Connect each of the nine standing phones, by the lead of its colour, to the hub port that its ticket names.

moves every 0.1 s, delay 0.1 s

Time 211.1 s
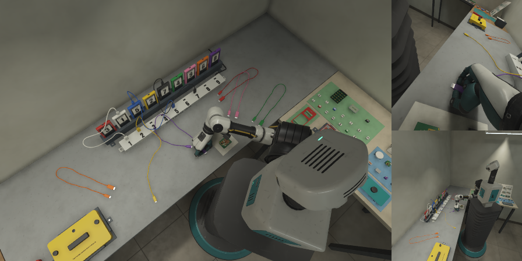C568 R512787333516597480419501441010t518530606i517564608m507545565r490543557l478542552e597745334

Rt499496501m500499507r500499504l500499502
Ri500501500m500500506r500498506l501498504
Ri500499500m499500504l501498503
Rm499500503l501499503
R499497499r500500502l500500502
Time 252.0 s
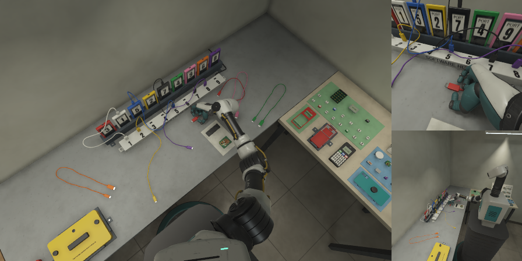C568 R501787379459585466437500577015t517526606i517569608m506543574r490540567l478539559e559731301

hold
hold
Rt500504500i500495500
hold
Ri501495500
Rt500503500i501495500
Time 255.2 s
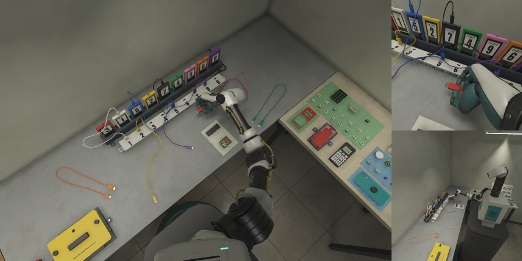C568 R509771387467591475435497576005t518532606i518560608m507544564r490543556l478541551e564725304

R529449538524499482500
R528446536525499481500
R524442532526499480500t500504497i502493496
R520438526526499480500t500505497i502492496
R514434518526498481500t500506497i502491495m500501499l500501500
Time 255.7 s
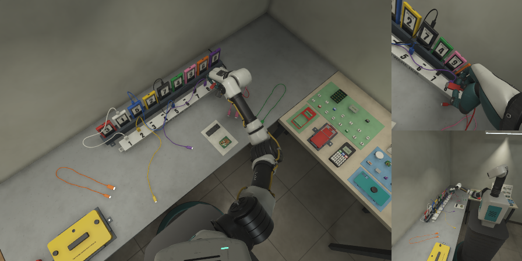C568 R524744408499599517431487571005t518532606i518560608m507544564r490543556l478541551e568717310

R509431512526498482500t500507497i501490495
R504428506525498483500t500508496i501489494r500501499
R500429502524498485500
R498428499524498487500
R497429497523499489500
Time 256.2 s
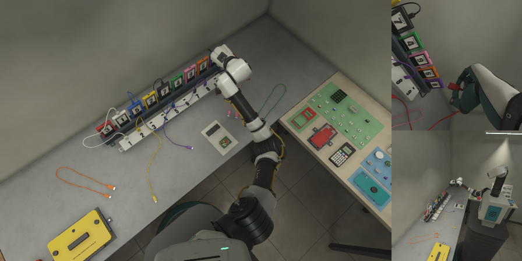C568 R529708415525577558423479561005t518532607i518560608m507545563r490543556l478542551e570712312

R497427496523499490500
R497428496523499492500
R498429496524499493500
R499429497525499494500
R499429498525498495500
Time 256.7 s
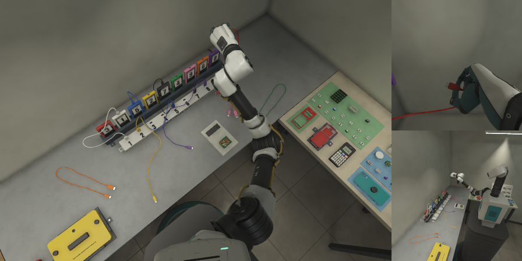C568 R528669414534542584418468548005t518532607i518560608m507545563r490543556l478542551e568708316

R500430499525497495500
R500433499525497496500
R499440498523497498500
R499453498518497499500
R499466498512498500500
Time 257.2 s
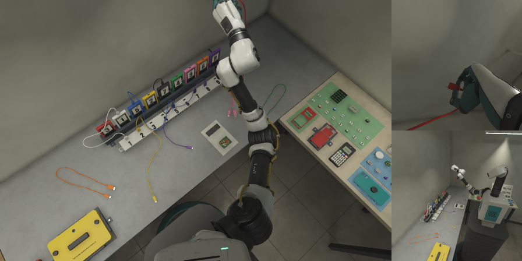C568 R528634415531501595414457528005t518532607i518560608m507545563r490543556l478542551e562704320

R499481498507499500500
R499492498
Rt499507497i502490495
Rt499504498i501493497
Rt500504498i501494497
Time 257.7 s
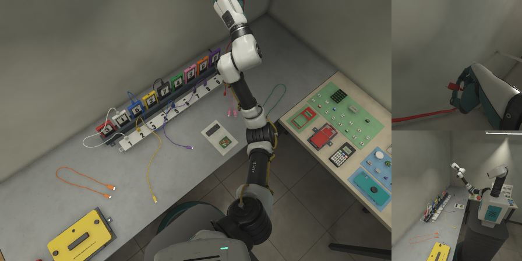C568 R528628415529493595414455523005t518532607i518560608m507545563r490543556l478542551e560702322

hold
Rm500500501
R498498496499500500500r500500501l501499500
R494498491497498500500
R490497484495496500500
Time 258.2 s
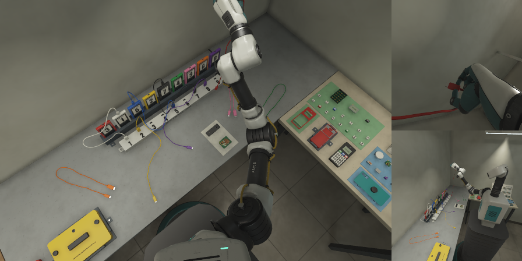C568 R528628414529494595414455524005t518532607i518560609m507545563r490543556l478542551e560702322

R486495477492494502500
R483494474490492503500
R481493474489490504500i501493497
R479494474488489505500
R475496471487487504500r500500499
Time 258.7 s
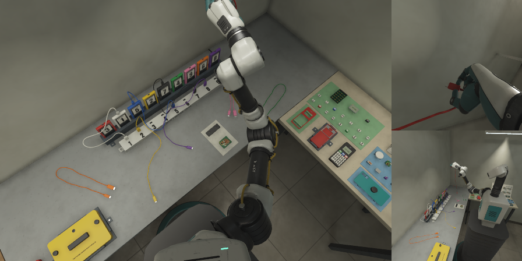C568 R519627403516510598413455519005t518532607i518560609m506545564r490543557l478541551e560700323

R470500466487485502500
R465503456486482499500t500505498
R460505446485480496500t500506497i502492496
R458505439485478494500t500507497i502491496m500500499
R457506435486476493500t500508496i502490495l500501500
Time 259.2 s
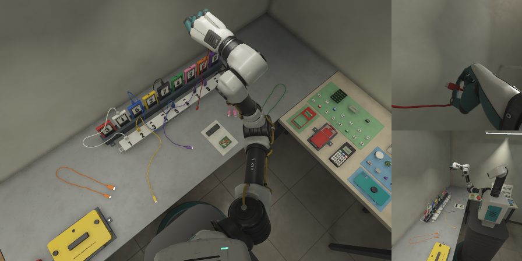C568 R501630381487535593409458503005t518532607i518560609m506545563r490543556l478541551e555695326

R459505435487475493500t500509495
R460504437489474493500t500510495i501489494
R461503438491474494500i502489494
R461503438492473495500
R462502438493472495500
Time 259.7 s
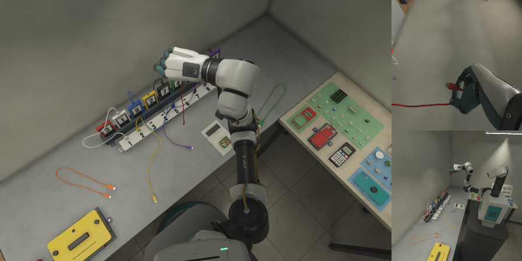C568 R479634348455555571411467469005t518532607i518559609m507545563r490543556l478542551e541690330

R462503439493472496500
R463504440493471497500
R467508443492471497500
R476515451491472495500
R485521462490474493500
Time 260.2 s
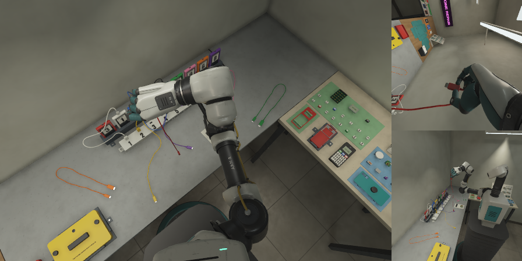C568 R460639316433566534434467433005t518532607i519559609m507545563r490543556l478542551e520690329

R495524474490478491500
R501525484491482491500
R504525491492485491500
R505525495491487492500t501509495
R509527501490489492500t501506497i501492496
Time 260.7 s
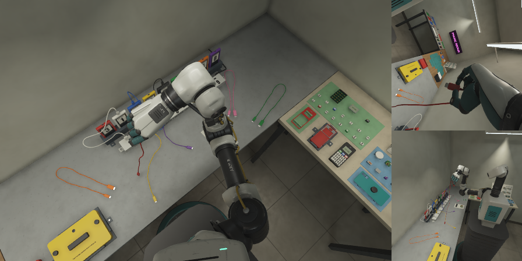C568 R460653305438578500455464418005t518532607i519559609m507545563r490543556l478542551e520697326

R514532509490491491500t500504498i500494497
R522537520491494490500t500504498
R527540530493498490500m500500501
R527539536496502492500
R524538538499504493500t500505497
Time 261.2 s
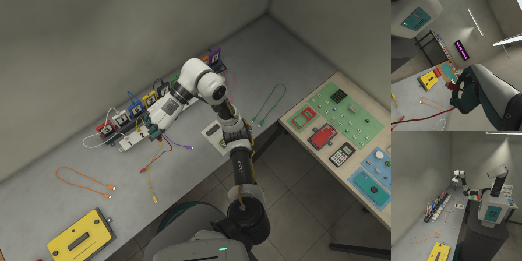C568 R471673314452586481457458420005t518532607i518559609m507545563r490543556l478542551e538705325

R518537537502505496500t500504498
R512536536504506498500t500505497i501493496
R509538537506507499500m500500499
R505540538507507501500
R500544540509507502500t500506497i501492496
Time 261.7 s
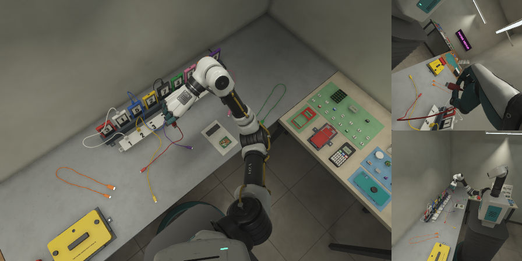C568 R479693335455589490447464423005t518532607i518560609m507545563r490543556l478542551e555708321

R493547540511508504500t501507497i502491496
R484550537513508506500t501508496i502490495
R477553534515508508500t501509495
R470555531516508509500t500510495i502489494
R466554527516508509500
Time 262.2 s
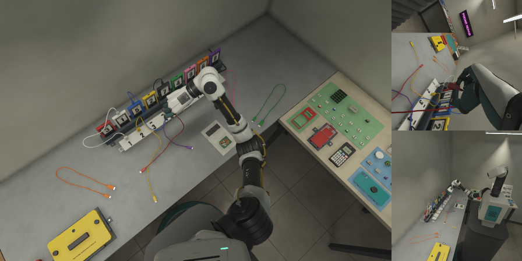C568 R472720356446583515440474424005t519532607i518559609m507545563r490543556l478542551e554718315

R464554523517509509500
R465550519517509508500
R468546514516508506500
R472540509515507505500
R477534504513506503500
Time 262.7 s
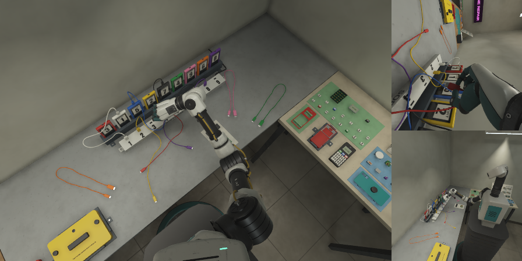C568 R455747369440567543432486428005t519532607i519559609m507545563r490543556l478542551e539734303

R480530500511505502500
R482527498510504502500
R484526498509504501500t500509496i501490495
R486522499508504501500t500507497i501492496
R488518499506503501500t500504498i501494497
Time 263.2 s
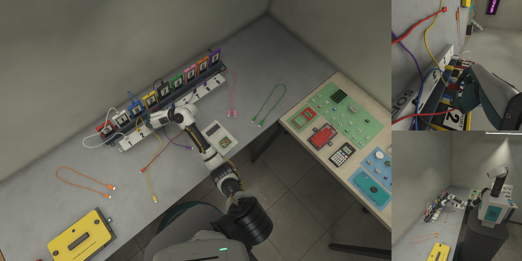C568 R446763370442556559427497432005t518532607i518559609m507545563r490543556l478542551e530741292

R492512499504502501500
R495506499503502500500m500500501
hold
hold
hold
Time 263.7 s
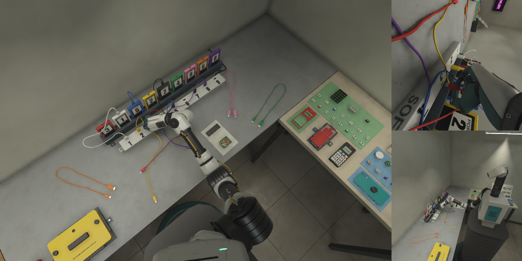C568 R443768371444552564425501434005t518532607i518559609m507545563r490543556l478542551e526743288

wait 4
R500497499
hold
hold
hold
R499503498
R499507498501499500500
R499506499
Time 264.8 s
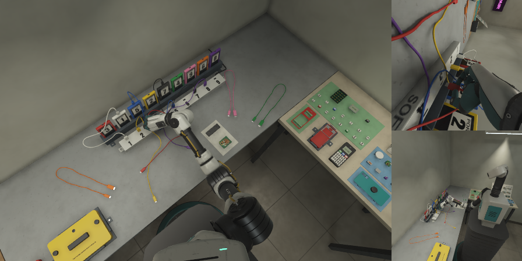C568 R443769371444552564425500434005t518532607i518559609m507545563r490543556l478542551e526743289

R500503499
R500502499
R500503499500500499500
hold
hold
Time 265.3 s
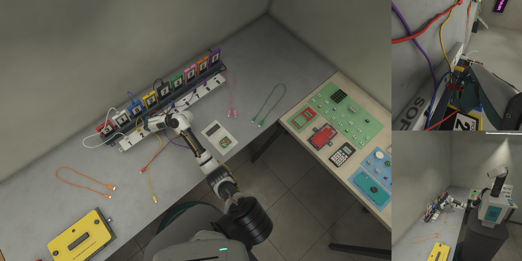C568 R442771371443551564426501433005t518532607i518559609m507545563r490543556l478542551e525743289

R500500498t500506497i502492496
Rt500507497
Rt500508496i502491495m500500499
Rt500509496i501490495
R500500499500500501500t501515492i502484490m500499501r500499501l501499501
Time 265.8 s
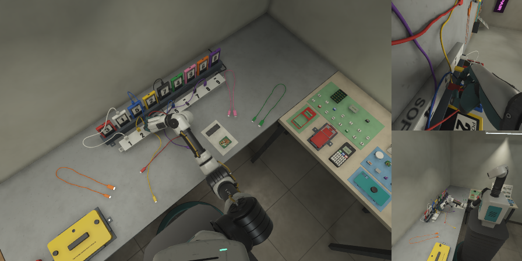C568 R442772371443552564426501433005t518532607i519559609m507545563r490543556l478542551e525743288

R500501500499500502500t503524485i505477483
R501503500497500504500t503526483i505474480m500500501
R501505500496500505500i505474480m500500499r500501499
R501506499495500505500l500501499
R501508500495500506500m500500499
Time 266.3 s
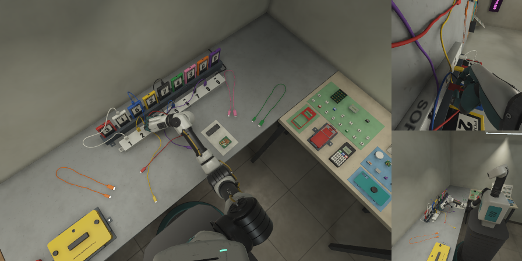C568 R442772371441551562426495433005t517533607i518560609m507545564r490542557l479541552e527742290

R501509500496500505500t505526483
R501509500
R500507500499500501500
R500508500
hold
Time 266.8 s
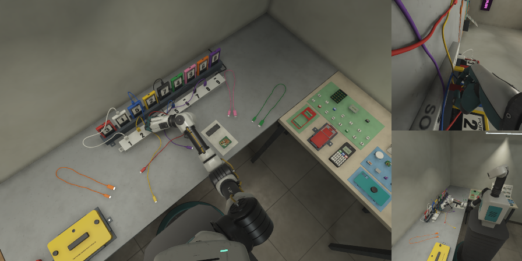C568 R443774371437550560426486434004t514533606i518560610m507545563r490543556l478542551e528741291

hold
R499509499501500496500
R498510500503500494500
R497511500503500495500
R497510500502500496500
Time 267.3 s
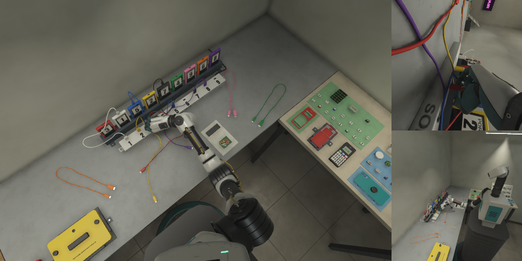C568 R443775371439550561426490434004t514534606i518561610m507545563r490543556l478542551e527742291

hold
R498508498
R498508498500499499500
hold
hold
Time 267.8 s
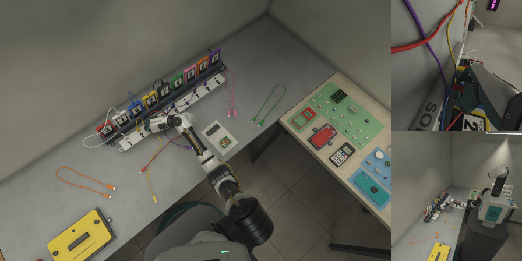C568 R442776371440550562425493434004t514534606i518560610m507545563r490543556l478542551e526742290

R499503498
R500499498500500500500t506518490i505480486m500500502r500499502l500499501
Rt504505498i501495494m500499507r500499503l501498505
R500499498t503493501i499507497m500499507r500498508l500499506
R500499498t503490502i499509498m500500506r500498507l501498507
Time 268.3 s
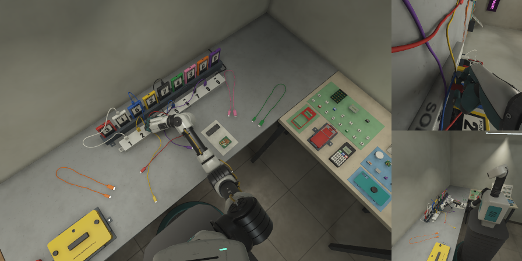C568 R442775371440550562425493434004t514534606i518560610m507544565r490542558l478541552e527742290

Rt502489502i499509499m500500506
R501496497t501495500i500504500r500499503
R504494495t500500499i500501500l500500501
R509490489i500499501
R513487485
